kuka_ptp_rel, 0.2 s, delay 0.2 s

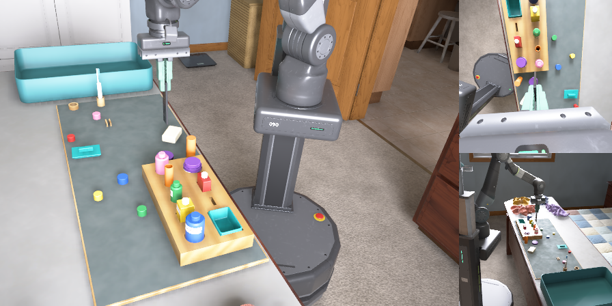R joints 44 30 90 4 59 -74, 352 -360 984, 5 3 -100, 47 -88 0, 4. Torso joints 456. Base. Camera 1246 -162 1400, -83 -3 -55, -8 99 8

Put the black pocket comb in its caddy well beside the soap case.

PTP_REL {A1 -5.76, A2 -0.96, A3 -0.69, A4 0.25, A5 0.87, A6 5.59}
GRIP(0.4)
